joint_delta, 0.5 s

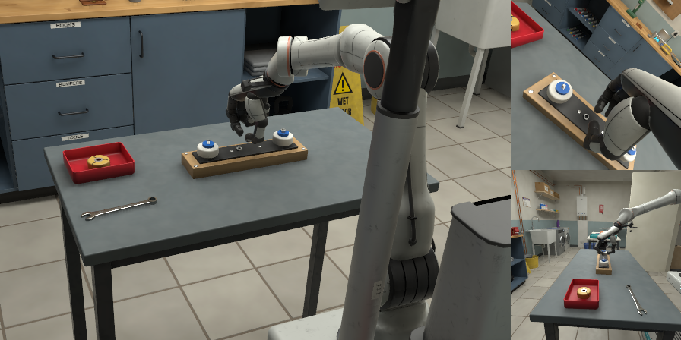R joints 2 9 103 5 38 -33, 679 35 71, 0 0 -100, 98 20 0, 8, tips 25 45 154, 25 86 156, 9 61 105, -14 57 94, -30 56 84. Torso joints 376. Camera -654 622 791, 79 -37 -49, -39 -92 6

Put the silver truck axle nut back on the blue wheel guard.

R500505507507488496499t500502500i500501500m500500501r500500500l500500501
